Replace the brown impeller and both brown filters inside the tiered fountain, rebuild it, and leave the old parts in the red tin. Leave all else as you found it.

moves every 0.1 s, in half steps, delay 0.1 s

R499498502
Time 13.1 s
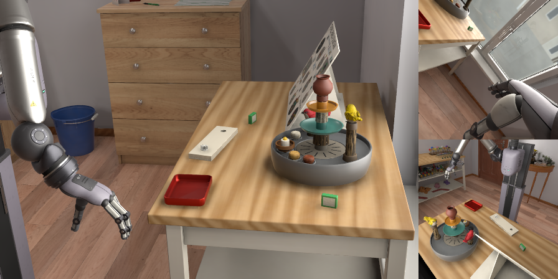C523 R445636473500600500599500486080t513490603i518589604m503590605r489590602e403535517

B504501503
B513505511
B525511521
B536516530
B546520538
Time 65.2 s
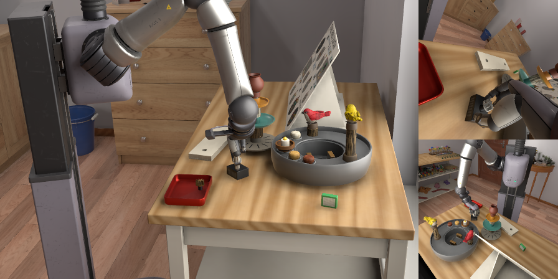C523 R510659585503600498488503599019t513517604i512562605m505536561r492534555e492545574

R504496501501490503500m500500501
R507494499502484505500
R507494499502480505500
R505494498502482505500
R503494497
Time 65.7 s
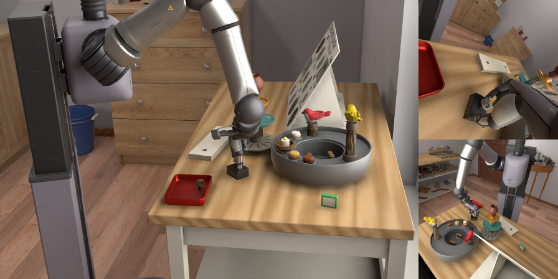C523 R511658585501600499479501598019t512517605i512562605m505536562r492534555e492546576

R501494496502494501500
R499494497
R499494497
R499494497500500500500
R501494498
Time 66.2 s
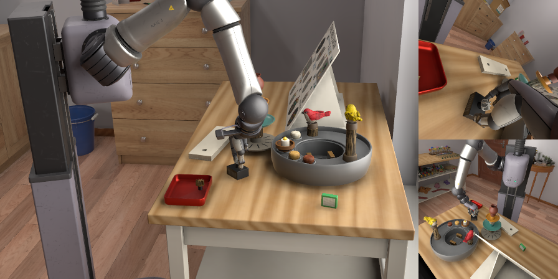C523 R512657584500600500475500597019t512517605i512562605m505536562r492534555e493547577

R500496500
hold
hold
R502496505497496512500
R505494509497494525500
R508494512497492535500
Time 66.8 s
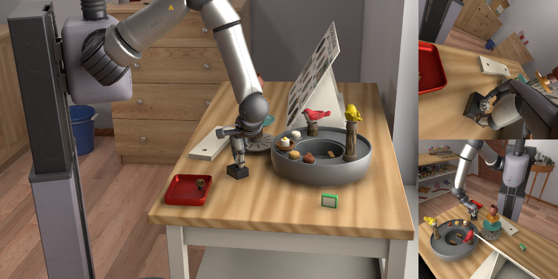C523 R512657584500600500475500597019t512517605i512562605m505536562r492534555e493547577

R508494512497492535500
R505496509497494525500
hold
hold
hold
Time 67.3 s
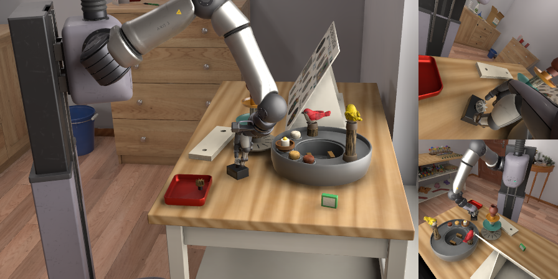C523 R513656585479598497471496595019t512517605i512562605m505536562r492534555e496553584

hold
Rt500506500i500496501
hold
Rt500506499i500495500
Rt500506500i500493500
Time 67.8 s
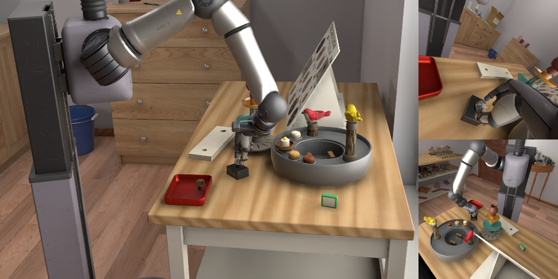C523 R513656585478598497471496595014t512522605i512560606m505536562r492534555e497553584

Ri500493500
hold
Rt501503499i501495499
Rt501508497i502491497m500500498r500500498
Rt501513495i502487495m500500497
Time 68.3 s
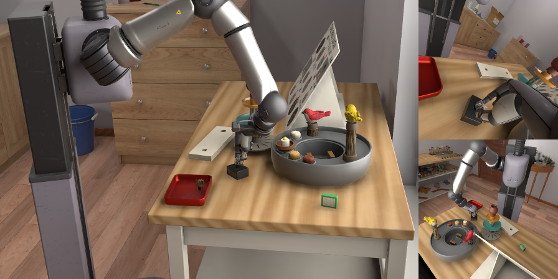C523 R513656585479598497471496595009t513524605i513555606m505536562r492534555e497553584

Rr500500497
Rt501514496i502487496m500500497
Rr500500498
Rm500500497r500500498
hold
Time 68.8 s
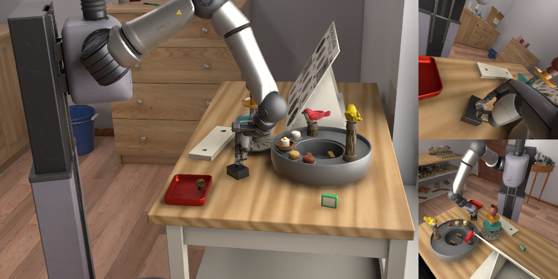C523 R513656585479598497471496595008t513525604i513554605m505536558r492534552e497553584

R497498501501500496500m500500497r500500498
R495496502503500488500
R493496501502500479500m500500498r500500498e486474481
R490496503502500475500
R488496502502500475500m500501498r500501498
R490498503503500475500
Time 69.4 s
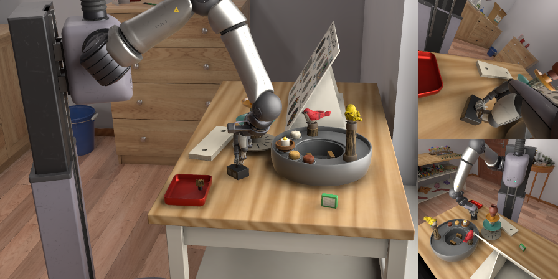C523 R513656585486599498470497595007t513525604i513554605m505537554r492534549e495550582

R493498501501500481500
hold
R497498501500500496500t502513496r500501499
hold
hold
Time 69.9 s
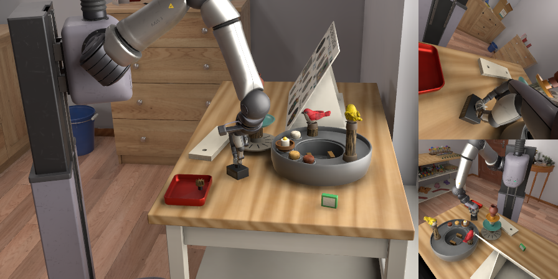C523 R512655585499600499470500595008t513525604i513554605m505537553r492535548e492546579

hold
R499500502
R499504502
R499508502
R499512502
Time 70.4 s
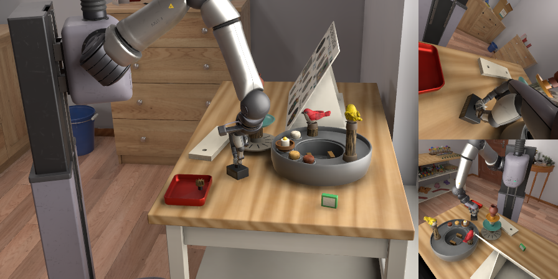C523 R512656585500600500470500595008t513525604i513554605m505537553r492536547e492546579

R499514502
R499514502
R499514502
R499514502
hold
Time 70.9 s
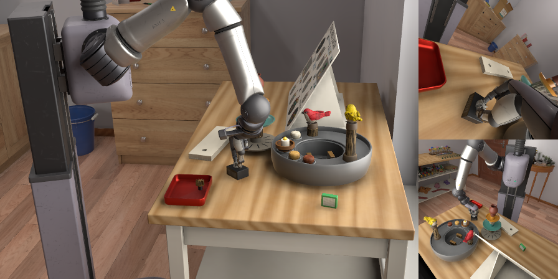C523 R512658585499600500470500595008t513525604i513554605m505537553r492536547e494548578

R497508501
R499498502
hold
hold
R499500502
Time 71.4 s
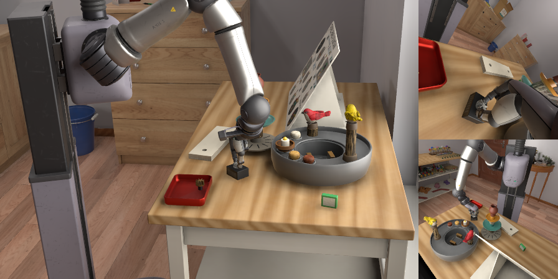C523 R512659585500600500470500595008t513525604i513554605m505537553r492536547e494548578

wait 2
Rt501507498i501493498
Rt500501500i500499500
Rt500499500i500501500
Rt500497500i500503500
Rt500496500i500504500
Rt500493500i500507500m500500502r500499502
Rt500491500i500511500m500500505r500499504
Ri500511499m500498506r500498506
Ri499509499m500499506r500498505
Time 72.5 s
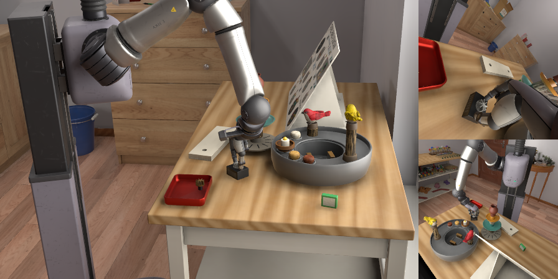C523 R512659585500600500470500595019t513518604i513562606m505537555r492535548e494548578

Ri499501500m500500505r500499505
Ri500498500
hold
R497494501i500498500m500500501
R497486501
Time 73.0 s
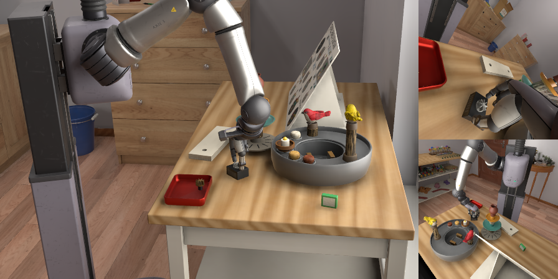C523 R512659585500600500470500595026t513513604i513567605m505537562r492534555e494548578

R501470503
R507452503
R524436505500504500500t499499500
R552426510500508500500
R578422514500512500500
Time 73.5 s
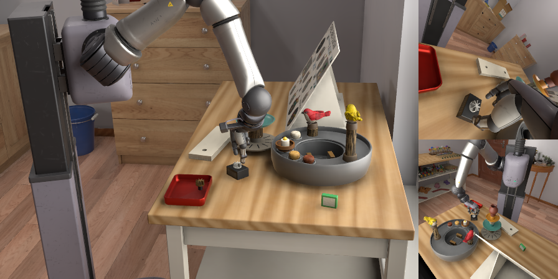C523 R513654586500600500470500596026t513513604i513566605m505537562r492534555e491544580

R598420518500514500500
R610432521500516500500e506508513
R622456523501516498500e524532505
R627490523501518498500e541560499
R627524523501518498500e553586498
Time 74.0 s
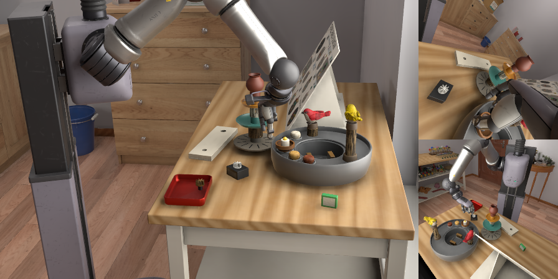C523 R533638589499600500480500598026t512512604i513566605m505537562r492534555e491544584

R617548521500516500500e554604494
R600560519500514500500
R576560514501512498500
R546556508
R522544505
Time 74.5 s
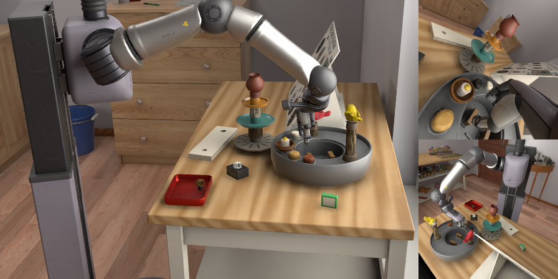C523 R555645592499600500490500600026t512512604i513566605m505537562r492534555e501564583

R506526502
hold
hold
R497500501
hold
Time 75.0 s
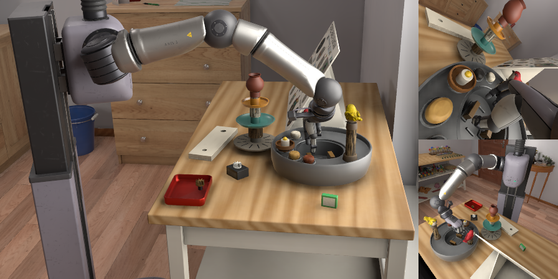C523 R560652593500600500493500600026t512512604i513566605m505537562r492534555e503570582

R497500501
R497506501
R498516499
R498526499
R498530499
R498532499
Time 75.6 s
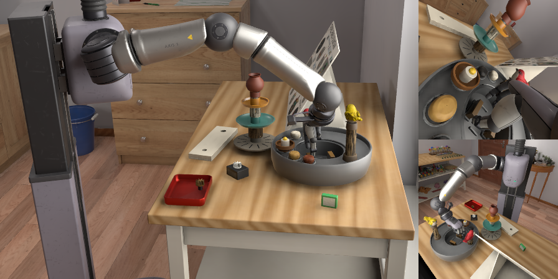C523 R560655593500600500493500600026t512512604i513566605m505537562r492534555e503572582

R497528501
R497520501
hold
hold
hold
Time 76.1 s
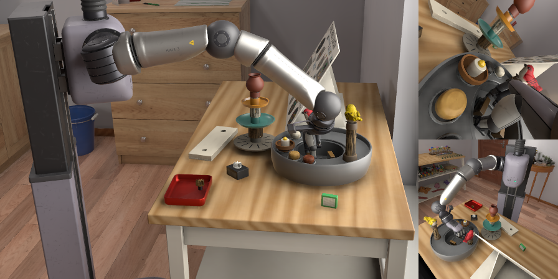C523 R560660593500600500493500600026t512512604i513566605m505537562r492534555e504576582

hold
hold
hold
R497496501
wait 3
Rt500503500i500497500
Rt500505500i500495500
hold
Rt500504500i500496500
Rt500504500i500501500
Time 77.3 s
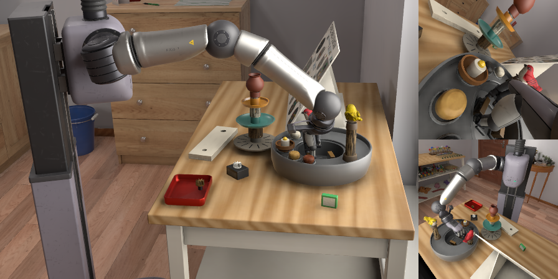C523 R560660593500600500493500600021t512516604i513563605m505537562r492534555e504576582

Rt500502500i500498500
Rt501507499i501492499m500500499r500500499
Rt501512497i502486497m500500497r500500497
Rt501513497i502485497
Rt501514497i502485497m500500497
Rm500500497r500500498
Rr500500498
Rm500500497r500500498
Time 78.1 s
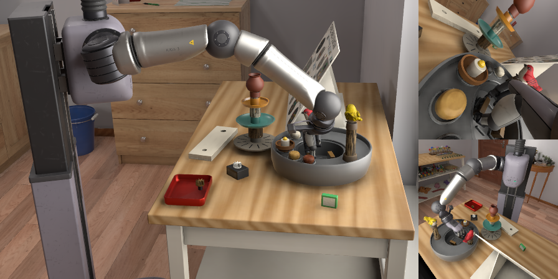C523 R560660593500600500493500600018t513518604i513562605m505537558r492534552e504576582

R497492501
R497486501m500500498r500500498
R497480501m500500498
R497474503
R497464503m500501498r500501498
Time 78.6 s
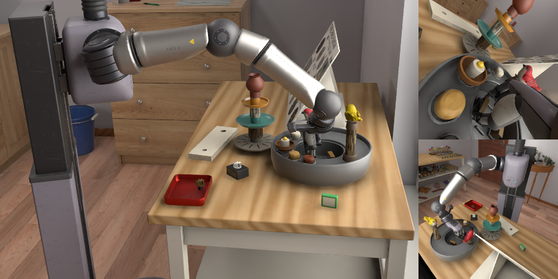C523 R560659592500600500493500600018t513518604i513562605m505537554r492534549e504575582

R497462503
R497462501
R497462501
R497470501r500501500
hold
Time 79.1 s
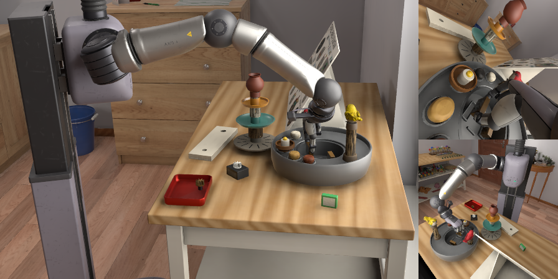C523 R560651593500600500493500600019t513518604i513562605m505538553r492535547e503570583

R497492501
hold
hold
R496486490
R490472477
R480450453
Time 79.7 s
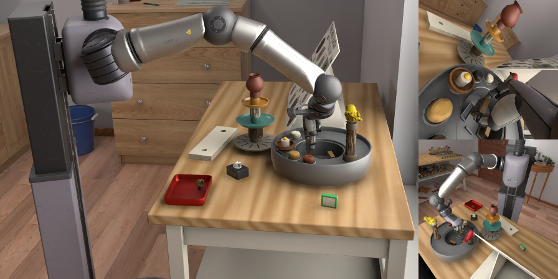C523 R559649592500600500493500600019t513518604i513562605m505538553r492536547e502568583

R468432435e479436468
R442428425
R419436424500498500500
R393456433
R375474445t503514497r500501499
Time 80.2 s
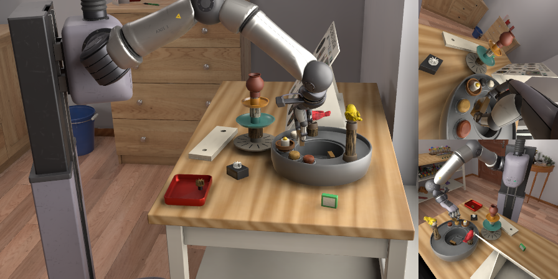C523 R549637578500600500492500600019t513518604i513562605m505538553r492536547e497555577

R365490454499498502500e445424480
R361498459499496502500e446434478
R359508465e450444475
R360516474
R360530484501498503500
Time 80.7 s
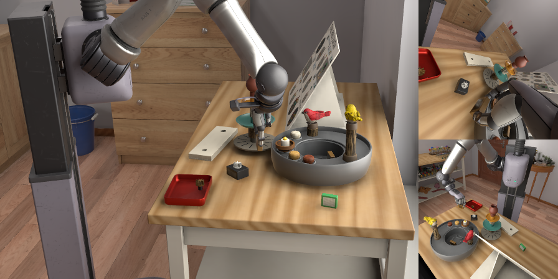C523 R522635568500600500491500600019t514518604i514561605m505538553r492536546e486539573

R362538494t500514497i501486497
R364546499501498503500e477486467
R366548502500496500500e480494459
R370550501e485500451
R380546503e488508450
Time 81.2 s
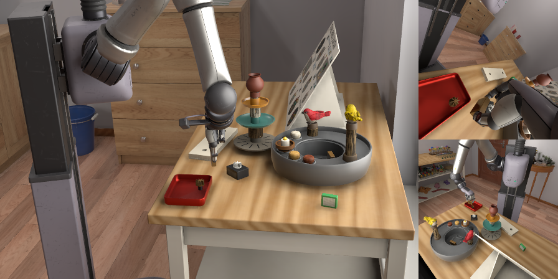C523 R494644567500600501489499599019t514518604i513561605m505538553r492536546e480534567

R402536503499498502500e493510454
R428526503e495510465
R458514502
hold
hold
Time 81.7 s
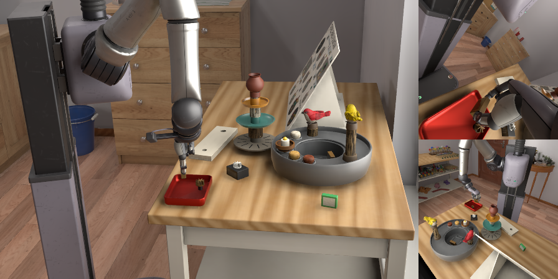C523 R477651567500600501488499599019t514518604i513561605m505538553r492536546e478535558

hold
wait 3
R502500501
hold
hold
hold
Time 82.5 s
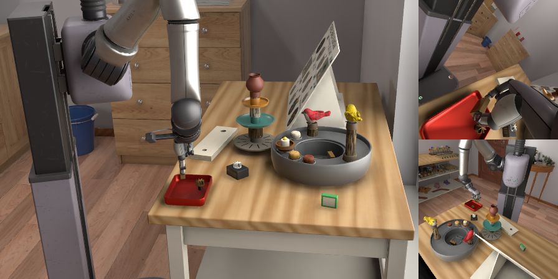C523 R477651567499600501488499599019t514518604i513561605m505538553r492536546e478535558

R499514502
R499528502
R500542500501500498500
R500544500
R500538500
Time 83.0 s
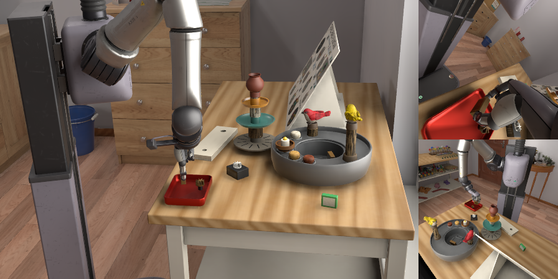C523 R477655567500600501488499599019t514518604i513561605m505538553r492536546e480539555

R499526502
Rt499514497
hold
hold
Rt501510498i501489498
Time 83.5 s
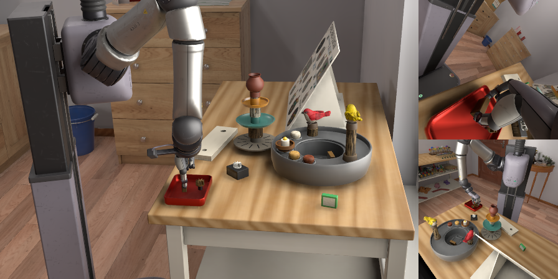C523 R477660567500600501488499599019t512518604i513561605m505538553r492536546e482543551

Rt500503499i500496499
Rt501499500i500501500
Rt500498500i500502500
R499500502t500497500i500503500
Rt500497500i500504500
R499500502i500503500
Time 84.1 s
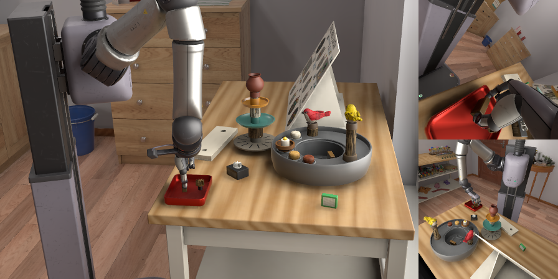C523 R477660567500600501488499599022t513516604i513564605m505538553r492536546e482544551

Rt500497500i500501500m500499504r500499504
Rt500498500m500499506r500497505
Rm500499507r500498506
R499498502m500500505r500499505
R499490502m500500504r500500504
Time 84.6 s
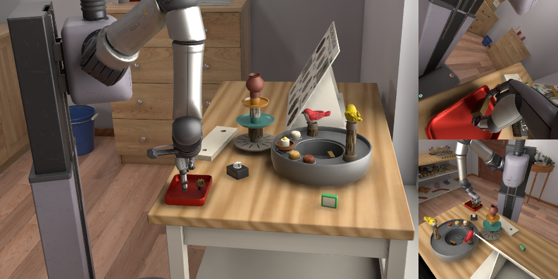C523 R477661567500600501488499599026t512513604i513566605m505537557r492534550e482544551

R502478501
R509462499500506500500
R519452497500514500500
R534460490500526500500e477468514
R548476487500536500500
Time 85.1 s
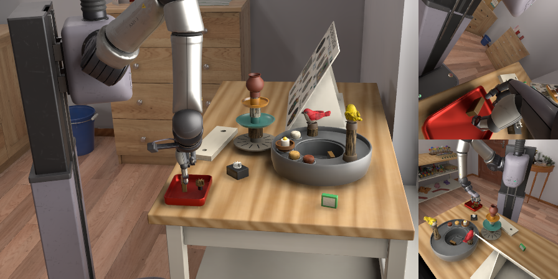C523 R478657567500600501490499599026t512512604i513566605m505536562r492534555e480539554

R559488483500542500500
R566494481500546500500
R566496481500548500500
R566496481500548500500
R566496481500548500500
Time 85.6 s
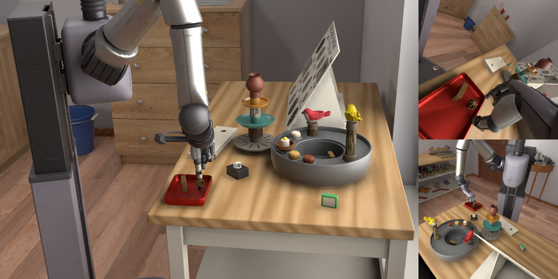C523 R489652563500600501517499599026t512512604i513566605m505536562r492534555e478537554

R566496481498546499500e494502487
R566494481498546499500
R566494481500548500500
R566494481500548500500
R566494481500548500500
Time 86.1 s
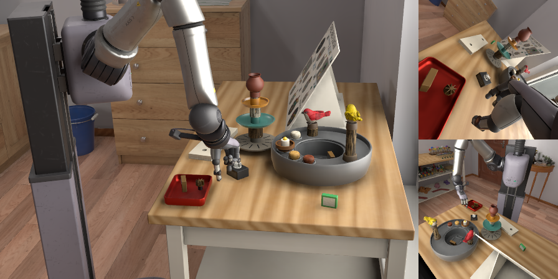C523 R502652559500600500549500587026t512512604i513566605m505536562r492534555e477538552

R566496481498548499500
R564496480498546499500
R563496482500546500500
R564494480501546498500e500506494
R566494481501548498500e502506494
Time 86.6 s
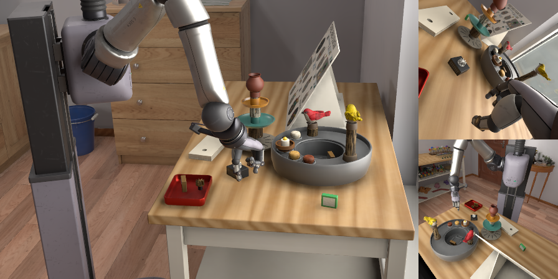C523 R518651554500600500578500563026t512512604i513566605m505536562r492534555e478539552

R566494481498548499500e505506498
R565494483500548500500
R565494483500548500500
R566496481498548499500
R565496479498546499500
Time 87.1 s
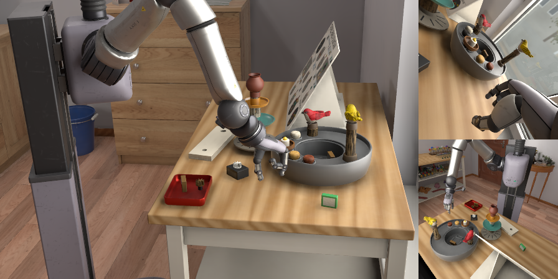C523 R532650550500600501595500533026t512512604i513566605m505536562r492534555e480540552

R566494481498546499500
R566494481500546500500
R566494481500548500500
R566494481500548500500
R566494481498548499500
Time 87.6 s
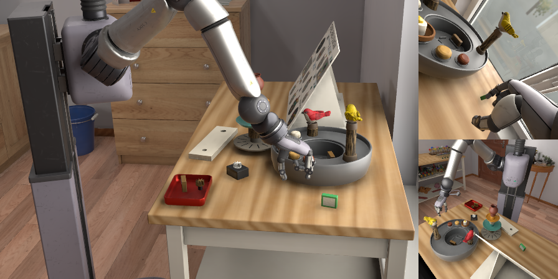C523 R544650546500600500600500503026t512512604i513566605m505536562r492534555e485543558

R563496482498546499500
R563498482498546499500
R561502483501544498500
R546514488501532498500
R526526493500520500500
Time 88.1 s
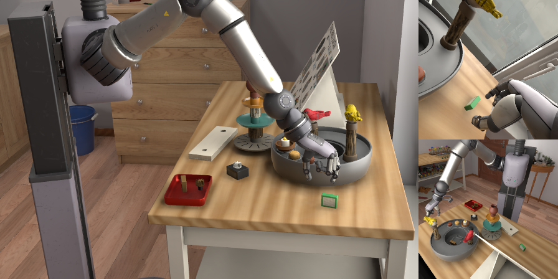C523 R559649541499600500594500466026t512512604i513566605m505536562r492534555e492549566

R510524497
R502512501
hold
hold
hold
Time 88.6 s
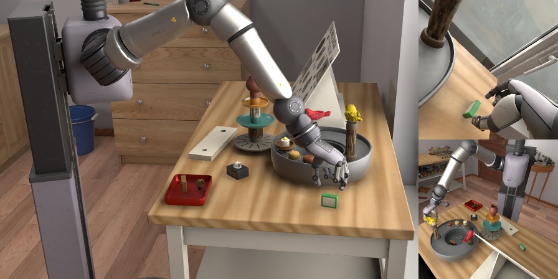C523 R563653540499600500591501458026t512512604i513566605m505536562r492534555e496554568

hold
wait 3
R497506501
R497516501
R497526501
R499530502
